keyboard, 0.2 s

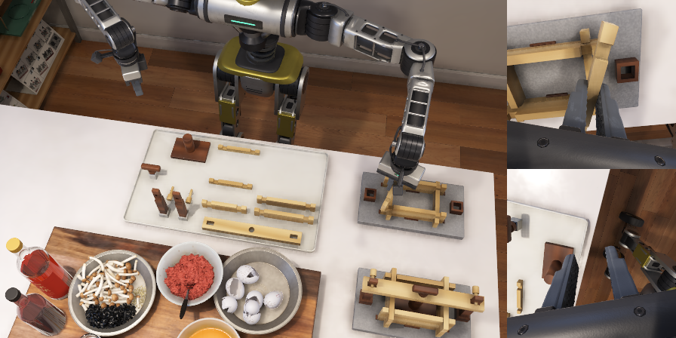R -396 1209 1009, 0 100 0, -26 0 96, 32. L 337 1309 705, 0 100 0, -86 0 52, 11. Base. Camera 1432, -4 86 51, 100 4 0

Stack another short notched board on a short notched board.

L> d48 r2 s5 q7 x11
